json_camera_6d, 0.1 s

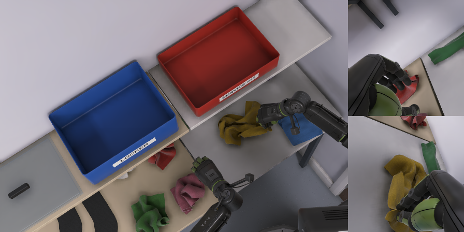R 368 37 1959, 10 36 93, -100 2 10, 0, tips 15 38 126, 21 51 126, 4 52 126, -13 47 121, -27 49 109. L 122 196 1834, -11 7 99, 55 84 1, 34, tips 15 -22 124, 21 -71 125, 4 -71 125, -13 -71 122, -27 -73 109. Base. Camera 1932, -10 -37 -92
{"right": {"position": [0.368, 0.037, 1.959], "rotation": [-0.019, 0.932, -0.361, -0.995, 0.017, 0.096], "gripper": 0.000, "thumb": [0.015, 0.038, 0.126], "index": [0.021, 0.051, 0.126], "middle": [0.004, 0.052, 0.126], "ring": [-0.013, 0.047, 0.121], "little": [-0.027, 0.049, 0.109]}, "left": {"position": [0.122, 0.196, 1.834], "rotation": [0.830, -0.543, 0.130, 0.547, 0.837, 0.005], "gripper": 0.034, "thumb": [0.015, -0.022, 0.124], "index": [0.021, -0.071, 0.125], "middle": [0.004, -0.071, 0.125], "ring": [-0.013, -0.071, 0.122], "little": [-0.027, -0.073, 0.109]}, "base": [0.000, 0.000, 0.000]}

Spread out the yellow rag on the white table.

{"right": {"position": [0.374, 0.031, 1.950], "rotation": [-0.149, 0.926, -0.347, -0.984, -0.104, 0.143], "gripper": 0.000, "thumb": [0.019, 0.071, 0.111], "index": [0.019, 0.033, 0.118], "middle": [0.005, 0.042, 0.121], "ring": [-0.013, 0.048, 0.121], "little": [-0.027, 0.049, 0.109]}, "left": {"position": [0.122, 0.196, 1.834], "rotation": [0.830, -0.543, 0.129, 0.547, 0.837, 0.006], "gripper": 0.033, "thumb": [0.015, -0.022, 0.124], "index": [0.021, -0.071, 0.125], "middle": [0.004, -0.072, 0.125], "ring": [-0.013, -0.071, 0.121], "little": [-0.028, -0.073, 0.110]}, "base": [0.000, 0.000, 0.000]}
